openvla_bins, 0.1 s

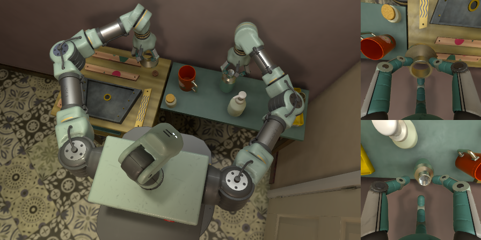R 234 -221 1171, 2 32 95, -75 -62 22, 53, tips 0 -35 147, 31 18 146, -30 18 147. L -140 -281 1167, 2 32 95, -94 34 -10, 39, tips 0 27 145, 24 -13 145, -24 -14 145. Base. Camera 1238, -1 -31 -95

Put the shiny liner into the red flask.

128 128 129 128 128 128 96 128 128 128 128 128 128 128 128 128 128 128 128 128 128 128 43 128 128 128 128 128 128 128 128 128 128 128 128
